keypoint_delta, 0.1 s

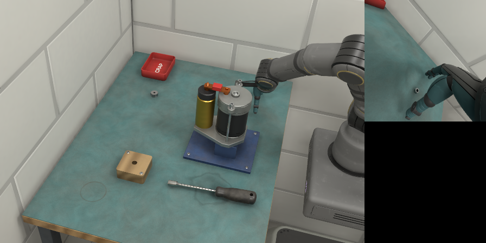R 273 874 1113, -1 100 3, 22 -3 97, 81, tips 13 -10 103, 18 89 104, 4 89 105. Base. Camera 901, 3 66 75, 100 -4 0

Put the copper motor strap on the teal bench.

R499491499501500504499501496t500505501i500494501m500492500 B500500500
